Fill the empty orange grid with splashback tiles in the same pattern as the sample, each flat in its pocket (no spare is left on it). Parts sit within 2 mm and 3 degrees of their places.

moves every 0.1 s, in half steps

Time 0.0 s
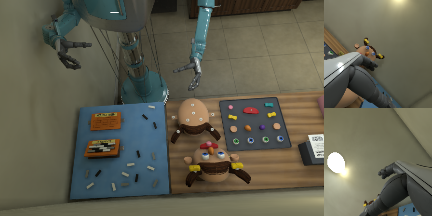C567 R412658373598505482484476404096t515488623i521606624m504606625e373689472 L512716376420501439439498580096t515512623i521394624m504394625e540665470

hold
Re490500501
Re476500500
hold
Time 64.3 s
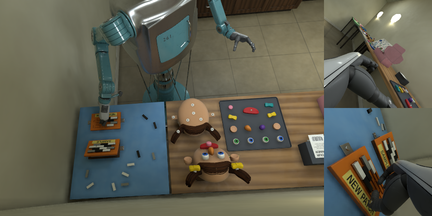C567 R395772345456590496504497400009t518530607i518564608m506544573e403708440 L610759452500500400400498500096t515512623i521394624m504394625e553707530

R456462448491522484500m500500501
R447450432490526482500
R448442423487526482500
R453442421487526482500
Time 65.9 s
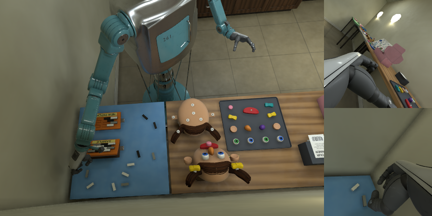C567 R393746273502598478430486430009t518530607i518565608m506544574e405718374 L610759451500501400400498500096t515512623i521394624m504394625e553707530

R567558440487526482500
R569568449488526481500
R566576457487526479500
R563578462485526481500
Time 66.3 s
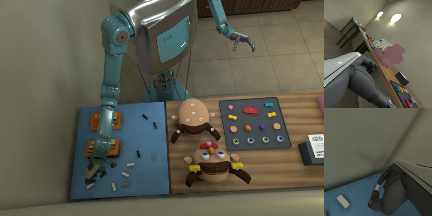C567 R408760262511594469416492447009t518530607i518565608m506544574e421721364 L610759451500501400400498500096t515512623i521394624m504394625e553707530

R560578471487526482500
R552570477487524482500
R540554485489520485500
R527538492492516488500
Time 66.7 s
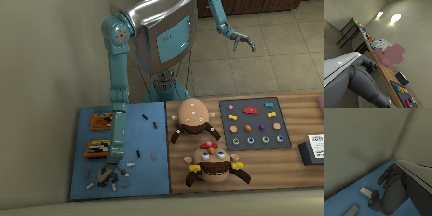C567 R418773257515590459408498461009t518530607i518565608m506544574e434721360 L610759451500501400400498500096t515512623i521394624m504394625e553707530

R513518496496510493500
hold
hold
hold
R500512497
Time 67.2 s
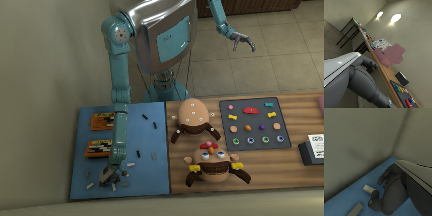C567 R419774257516589458407500464009t518530607i518565608m506544574e436721359 L610759452500500400400498500096t515512623i521394624m504394625e553707530

R502522493
R502522493
R502518496
R500514500
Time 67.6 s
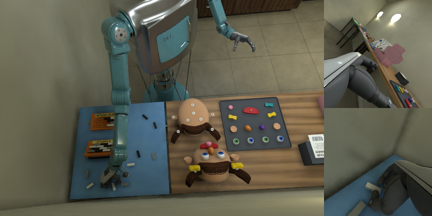C567 R419779255516589458407500464009t518530607i518565608m506544574e436719356 L610759451500501400400498500096t515512623i521394624m504394625e553707530

R500510500
R500506500
hold
hold
Rt500502500i500497500
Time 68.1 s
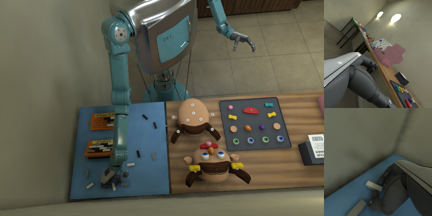C567 R419780255516589457407500464009t518530606i518564608m506544574e436719356 L610759452500500400400498500096t515512623i521394624m504394625e553707530

Rt500505500i501495500
Ri501495500
Ri501495500
Ri500495500
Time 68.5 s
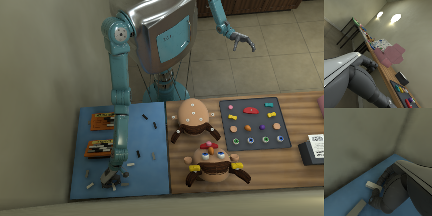C567 R419780255516589458407500464002t518534607i519559608m506544574e436719356 L610759452500500400400498500096t515512623i521394624m504394625e553707530

Rt500498499i500499499
Rt500501498i500497498m500500499
Rt500504497i501495497m500500497
R500500500t500505497
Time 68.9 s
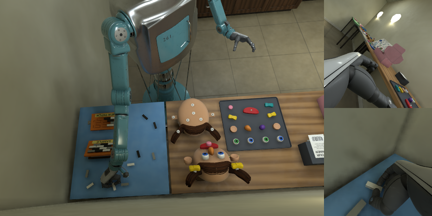C567 R419780255516589458407500464002t518534605i519558607m507544572e436719356 L610759452500500400400498500096t515512623i521394624m504394625e553707530

R500494500t500504499m500500497
R499486501499498499500t500502500i500497499m500500497
R495470510500490500500m500500497
R493452522500480500500m500500497
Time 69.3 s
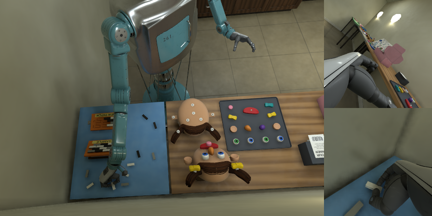C567 R419776257518589458409500460002t518534606i518558608m507544568e435720358 L610759451500501400400498500096t515512623i521394624m504394625e553707530

R488434540500472500500m500500497e445530565
R484422557501466501500e428524575
R483422571501464501500t500503498i501496498m500501498e421516579
R483430580501462501500t500504498i501495498m500501498
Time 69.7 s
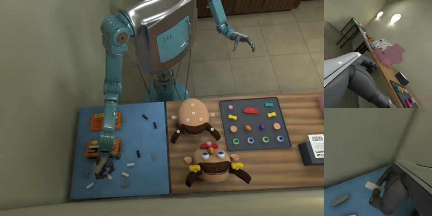C567 R416760270527589464421499439002t518534606i518558608m507545565e422725373 L610759452500500400400498500096t515512623i521394624m504394625e553707530

R480444588501462501500t500505498i501495497m500501498
R476458594501462501500i501494497m500500498
R475478601501462499500t500506497i501493496
R474492603501464499500
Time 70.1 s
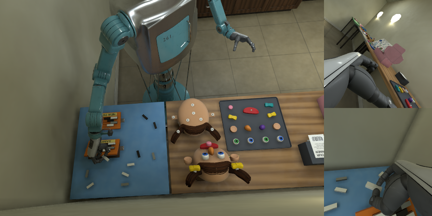C567 R412753290534590473440499420002t518534606i518558608m507545563e406724392 L610759452500500400400498500096t515512623i521394624m504394625e553707530

R473508605501464501500t500507497i501492496
R473518602501464501500
R475530601503462500500e440438592
R475536598501462499500e443430580
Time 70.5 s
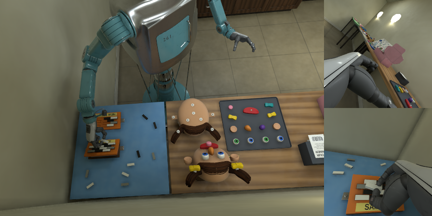C567 R407757312539591484464499407002t518534606i518558608m507545563e394714413 L610759452500500400400498500096t515512623i521394624m504394625e553707530

R476544596501464499500e450428567
R476548594501464501500e467442553
R478550584501464501500t500505498i501494497e491468541
R482546573501464501500t501503499i501496498e508492530
